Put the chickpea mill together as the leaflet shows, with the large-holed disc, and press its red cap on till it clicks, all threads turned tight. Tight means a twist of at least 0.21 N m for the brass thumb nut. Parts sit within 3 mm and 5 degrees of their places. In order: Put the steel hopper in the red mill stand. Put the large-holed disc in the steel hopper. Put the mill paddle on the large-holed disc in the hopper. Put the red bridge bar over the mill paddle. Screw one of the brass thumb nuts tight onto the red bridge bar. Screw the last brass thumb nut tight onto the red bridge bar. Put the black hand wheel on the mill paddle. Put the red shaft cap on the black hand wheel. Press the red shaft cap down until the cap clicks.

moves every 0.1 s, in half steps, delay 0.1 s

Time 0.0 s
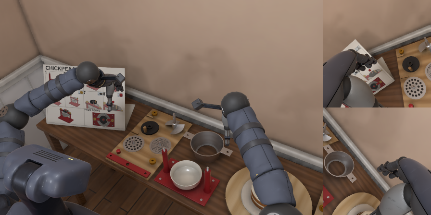C542 R535691425500600500525500597096t515488623i521606624m504606625r487607622l472604602e543657323 L435695477500600500475500403096t515512623i521394624m504394625r487393622l472396602e356679441

hold
B500500496
B500500485
B500500470
R503500497 L505500497 B500500455
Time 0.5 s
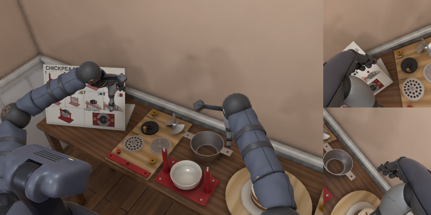C542 R539691420500600500529500596096t515488623i521606624m504606625r487607622l472604602e543656318 L441695476500600500471500404096t515512623i521394624m504394625r487393622l472396602e360679443

B500500444
R503500497 B500500435
B500500430
R500498498 L500498500 B500500427
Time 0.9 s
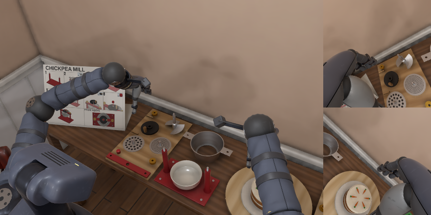C542 R554691395500600500546500589096t515488623i521606624m504606625r487607622l472604602e538657294 L469695468500600500454500411096t515512623i521394624m504394625r487393622l472396602e383679451

B500500428
L500500498 B500500431
R498500500 B500500438
L498500501 B500500448
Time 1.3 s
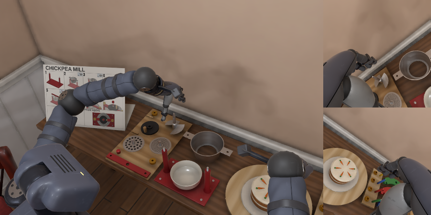C542 R564691364500600500563500577096t515488623i521606624m504606625r487607622l472604602e528657269 L496695454500600500437500423096t515512623i521394624m504394625r487393622l472396602e408678455

B500500461
R497500503 B500500475
L497500503 B500500489
R499500506 L495500505
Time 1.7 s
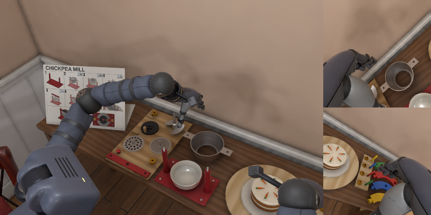C542 R566691351500600500570500572096t515488623i521606624m504606625r487607622l472604602e522657259 L506695446500600500430500428096t515512623i521394624m504394625r487393622l472396602e419678455

hold
R500498502
hold
hold
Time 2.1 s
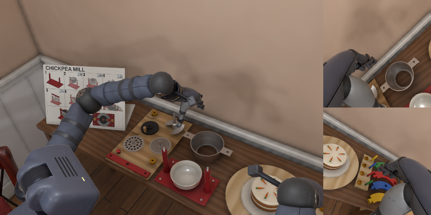C542 R566691352500600500570500572096t515488623i521606624m504606625r487607622l472604602e522657260 L505695447500600500430500428096t515512623i521394624m504394625r487393622l472396602e418679456

hold
L500500500
hold
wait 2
Lr500501500
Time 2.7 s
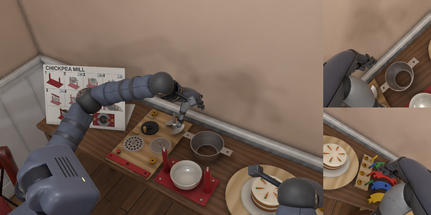C542 R566691352500600500570500572096t515488623i521606624m504606625r487607622l472604602e522657260 L505695447500600500430500428096t515512623i521394624m504394625r487393622l472396602e418679456

Li501500500m501500500r500518501l500505503
Li502500500r501548490l503533506
Li502500500m502500500r502563461l507560489
Lr502544449l507558460
Lr501518458l502530455
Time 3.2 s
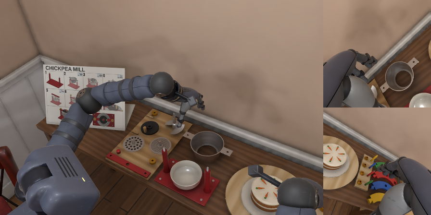C542 R566691352500600500570500572096t515488623i521606624m504606625r487607622l472604602e522657260 L505695447500600500430500428096t515512623i523395624m506394625r489453598l477445602e418679456

Lr501502480l501505469
Ll501499491
Ll501501497
Rr500499500 Lr500500499l500500498
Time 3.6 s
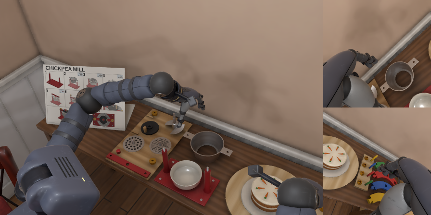C542 R566691352500600500570500572096t515488623i521606624m504606625r487607622l472604602e522657260 L505695447500600500430500428096t515512623i523394624m506394625r490460567l479462562e418679456

Ri501500500m501500500r500482501l500495503 Ll500500498
Ri502500500r501452490l503467506
Ri502500500m502500500r502438461l507440489 Ll500499499
Rr502456449l507443460
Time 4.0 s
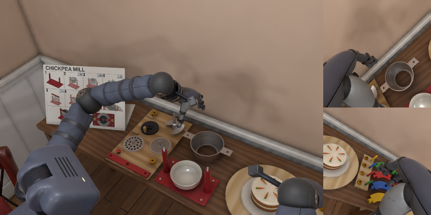C542 R566691352500600500570500572096t515488623i523605624m505606625r488558610l476569608e522657260 L505695447500600500430500428096t515512623i523394624m506394625r490460567l478461560e418679456

Rr501482461l502470455
Rr501498480l500495471
Rl501501489
Rr500500495l501500495
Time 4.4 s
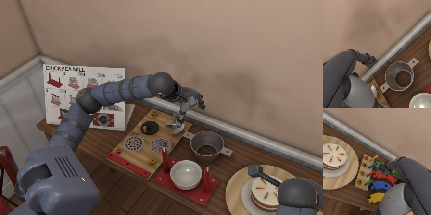C542 R566691352500600500570500572096t515488623i523606624m506606625r490540568l478539563e522657260 L505695447500600500430500428096t515512623i523394624m506394625r490460566l478461559e418679456

R502500499r500500498l501500498
R506500491502502500500l500500499
R515502483505502503500
R523506475509502504500e501524480
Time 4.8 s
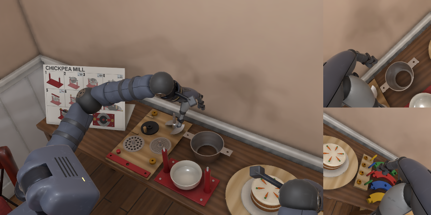C542 R568691351499600502570499571096t515488623i523606624m506606625r490540566l479539560e523659258 L505695447500600500430500428096t515512623i523394624m506394625r490460566l478461559e418679456

R531510467511504507500e500532475
R537516460515504508500e503544472
R542524457516504508500e506556468
R546532456518504511500e508564469
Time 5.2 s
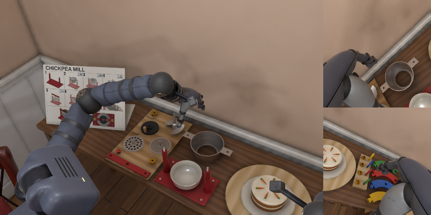C542 R575695343493599512572496569096t515488623i523606624m506606625r490540566l478539560e524668252 L505695447500600500430500428096t515512623i523394624m506394625r490460566l478461559e418679456

R548544458519502513500e511574474
R545558468521498514500e512582478
R542570480523496514500e517592488
R538580497523494514500e523600500
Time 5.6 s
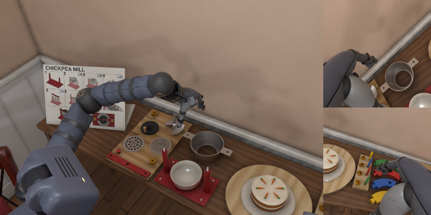C542 R585707337483594528573493568096t515488623i523606624m506606625r490540566l478539560e527686248 L505695447500600500430500428096t515512623i523394624m506394625r490460566l478461559e418678456

R530588520523490514500e527602515
R522594545524484512500e532600531
R514596569522480512500e535596548
R502590597521476507500e539588565
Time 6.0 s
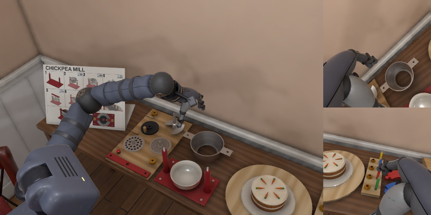C542 R590726346469586541565488575096t515488623i523606624m506606625r490540566l478539560e533708255 L505695447500600500430500428096t515512623i523394624m506394625r490460566l478461559e418678456

R486582622519472505500e541580582
R471572641518468502500e540568597
R459556657515466498500e539550609
R444542665512464493500e536534618
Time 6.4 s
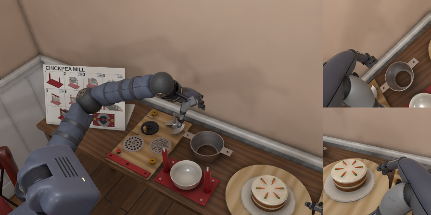C542 R583742376457579543546479586096t515488623i523606624m506606625r490540566l478539560e542723276 L506695447500600500430500428096t515512623i523394624m506394625r490460566l478461559e418678456

R431526668509462488500e531516623
R421514666508460484500e524500626
R416502656507462479500e518486624
R412492645504462474500e511472622
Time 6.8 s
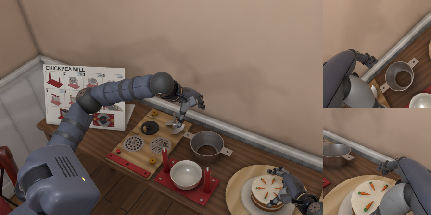C542 R566746411454582535516469594096t515488623i523606624m506606625r490540566l478539560e547724304 L505695447500600500430500428096t515512623i523394624m506394625r490460566l478461559e418679456

R412486630503464472500e502464614
R416482615503468470500e497456602
R421480600502470468500e491452595
R431478586501472469500e485450585
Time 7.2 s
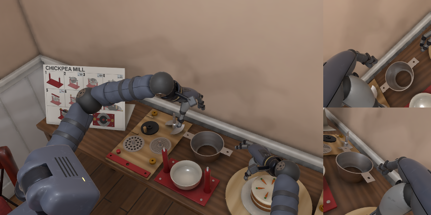C542 R547743436465590526484468593096t515488623i523606624m506606625r490540566l478539560e546714327 L505695447500600500430500428096t515512623i523394624m506394625r490460566l478461559e418678456

R438480573501476471500e482454574
R448482559501480471500e483452562
R457482549500482473500e481458553
R466484537501486480500e483468543
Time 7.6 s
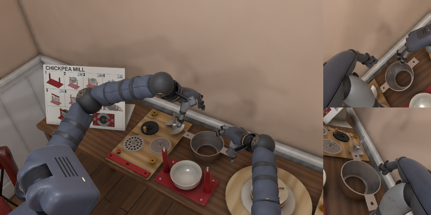C542 R536739449481596522463473589096t515488623i523606624m506606625r490540566l478539560e541704342 L505695447500600500430500428096t515512623i523394624m506394625r490460566l478461559e418679456

R475488527502490484500e488476532
R485492517501492488500e491480520
R492494508
R495498503
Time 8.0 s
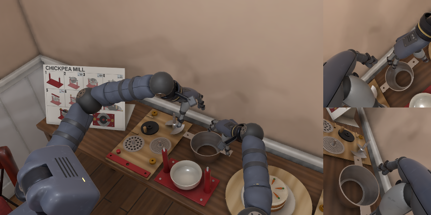C542 R532737454489597521455476586096t515488623i523606624m506606625r490540566l478539560e539700346 L505695447500600500430500428096t515512623i523394624m506394625r490460566l478461559e418679456

hold
R500500500
hold
R500500500t500505501i500492501m500495500 L500504502500502500500t500495501i501508501m500505500
R500506500t500512501i500485501m500488500 L499526512500508498500t500488501i501515501m500512500
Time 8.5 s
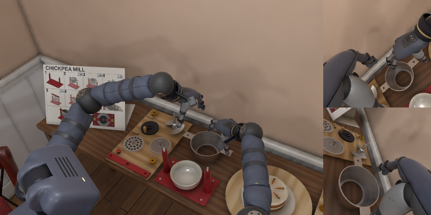C542 R532737454488597521455476586096t515489623i523603625m506605625r490540566l478539560e539700346 L505695447500600500430500429096t515511623i523397625m506395625r490460566l478461559e418679456

R500514500i501486501m500488500 L498552524499516496500i500514501m500512500
R500522502t500513500i501489500m500488500 L497578538500528492500t500487500i500511500m500512500
R499526504t500513500i500489500m500488500 L497596547501542488500t500487500i500511500m500512500
R497532503t500514500i500489500m500488500 L496606550501552486500t500486500i500511500m500512500e424588531
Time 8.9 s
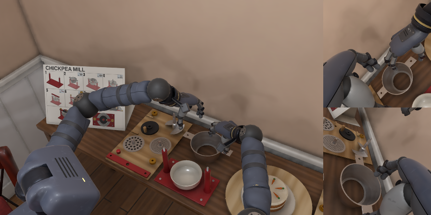C542 R532741454488597521455476586067t515505624i524586626m506589625r490540566l478539560e538703347 L505711454505600500417504445068t515495624i524414626m506411625r490460566l478461559e409692462

R498534501500500498500t500513500i500489500m500488500 L496610550502558484500t500487500i500511500m500512500e427584521
R500536502t500511500i500494500m500488500 L496612550504560483500t500489500i500506500m500512500e431580512
R500536500t500508500i500494500m500495500 L498612551505558481500t500492500i500505500m500505500e446578503
R500530502t500502500i500496500m500495500 L498608551506552483500t500498500i500504500m500505500e462566497
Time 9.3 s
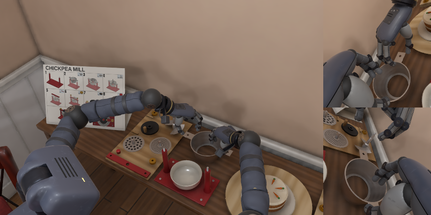C542 R532749455489597522455476586041t515519624i524575626m506575625r490540566l478539560e538707347 L505735465517599498402516485041t515481624i524424626m506425625r490460566l478461559e395709464

R500526500t500502500 L497602547508544485500t500498500
R500518500t500505499i500496499m500495499r500500499l500500499 L498580534507530489500t500495499i500504499m500505499r500500499
R500514500t500501500i500499500m500499500r500501500 L499556522504518493500t500499500i500501500m500501500
Rr500500501 L500528510t500494499i500503499m500503499l501500499
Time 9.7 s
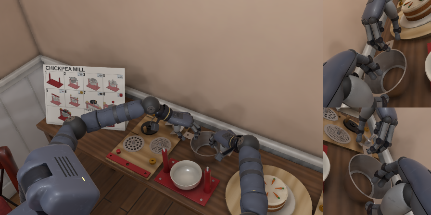C542 R532754455489597522455476586033t515523624i524571625m506572625r490540566l478539560e537709347 L504753473524597497403524509034t515477624i524429625m506429625r490460566l478461559e392720462

Rr500500501 Lt500502500i500499500m500499500l501500500
Ri500501500
Lt500503501
hold
Rt500501500i500499500m500499500
R500510502t500505500i500495500m500495500 L502510499500502500500t500494500i500504500m500504500
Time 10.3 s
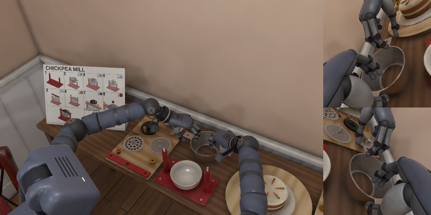C542 R532754455489597522455476586036t515521624i524572626m506572625r490540566l478539559e537709347 L504754473525597497404525510036t515479625i524428625m506428625r490460566l479461559e392720462

R497524503 L506524500500504500500
R494534507t500504500i500494500m500495500 L510534500t500494500m500504501
R496534507t500504500i500494500m500495500 L510534500500502500500t500495500i500504500m500504500
R497530505t500504500i500494500m500495500 L506530500502502500500t500496500i500504500m500505500
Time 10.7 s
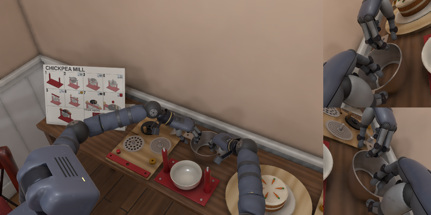C542 R531760456489597522455476586024t515527624i524565626m506566625r490540566l478539559e536713349 L506760474524597497404524512025t515472625i524432625m506432625r490460566l479461559e395723461

R497522505t500504500i500494500m500495500 L505522497t500496500i500504500m500505500
R497514503t500504500i500494500m500495500 L502516499t500496500i500504500m500505500
R498510501t500504500i500494500m500495500 L502510500t500496500i500504500m500505500
Rt500504500i500494500m500495500 Lt500495500i500504500m500505500
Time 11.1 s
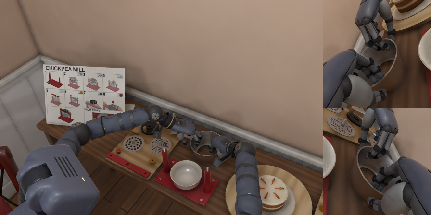C542 R530764457489597522455476586012t515532624i524558626m506560626r490540566l478539559e535715350 L507764473524597497404524513014t515467625i524438625m506439625r490460566l479461559e396725460

R500500500t500504500i500494500m500495500 Lt500495500i500504500m500505500
Rt500504500i500494500m500495500 Lt500495500i500504500m500505500
Rt500505500i499498499m500495500 Lt500495500i500504500m500505500
Rt500505500i499499499m500495500 Lt499495500i500505500m500505500
